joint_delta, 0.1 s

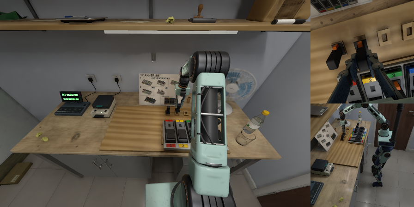R joints 8 43 -1 80 1 57 -6, 606 -93 135, 1 0 -100, -7 -100 0, 23. Torso joints 420. Base. Camera 4 130 703, 74 -4 -67, -5 -100 0

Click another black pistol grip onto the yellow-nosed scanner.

R501440499582499481497490
